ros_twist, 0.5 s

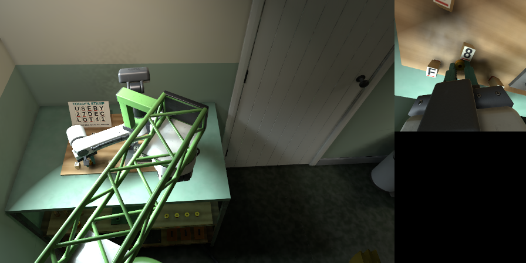R 380 500 34, 1 0 -100, 85 -52 0, 22. Base. Camera -98 -224 1266, 57 21 -79, 41 -91 6

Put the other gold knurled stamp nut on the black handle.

twist: {linear: {x: 0.008, y: -0.009, z: 0.094}, angular: {x: -0.01, y: 0.01, z: 0.09}}
gripper: {position: 0.000}
cmd_vel: {linear: {x: 0.000, y: 0.000}, angular: {z: 0.000}}
